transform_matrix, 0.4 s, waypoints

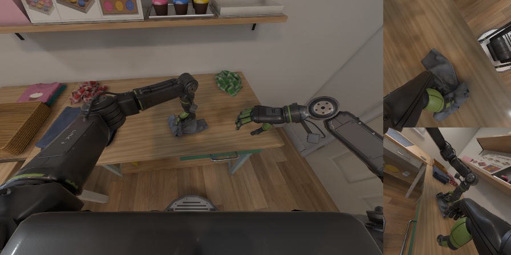R 389 -223 993, 9 29 -95, 27 91 31, 52, tips 15 13 124, 21 80 125, 4 81 126, -12 81 122, -28 82 109. L 490 60 902, -17 65 -74, -19 72 67, 2, tips 16 -36 125, 20 -54 126, 4 -53 125, -13 -48 122, -27 -49 109. Base. Head 0 54. Camera 96 -2 1420, 58 0 -81, 0 -100 0
right matrix: -0.957 0.274 0.095 0.389 0.290 0.911 0.292 -0.223 -0.006 0.307 -0.952 0.993; gripper: 0.052; thumb: 0.015 0.013 0.124; index: 0.021 0.080 0.125; middle: 0.004 0.081 0.126; ring: -0.012 0.081 0.122; little: -0.028 0.082 0.109
left matrix: -0.967 -0.191 -0.167 0.490 -0.254 0.719 0.647 0.060 -0.004 0.669 -0.744 0.902; gripper: 0.002; thumb: 0.016 -0.036 0.125; index: 0.020 -0.054 0.126; middle: 0.004 -0.053 0.125; ring: -0.013 -0.048 0.122; little: -0.027 -0.049 0.109
base: 0.000 0.000 0.000
head: -0.002 0.949

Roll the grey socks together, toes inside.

right matrix: -0.957 0.274 0.095 0.390 0.290 0.911 0.292 -0.223 -0.006 0.307 -0.952 0.993; thumb: 0.016 0.013 0.125; index: 0.022 0.080 0.126; little: -0.028 0.082 0.110
left matrix: -0.980 -0.142 -0.137 0.492 -0.198 0.710 0.676 0.051 0.001 0.690 -0.724 0.899; gripper: 0.000; thumb: 0.020 -0.073 0.107; index: 0.019 -0.032 0.116; middle: 0.005 -0.043 0.121; ring: -0.013 -0.047 0.122
head: 0.001 0.948
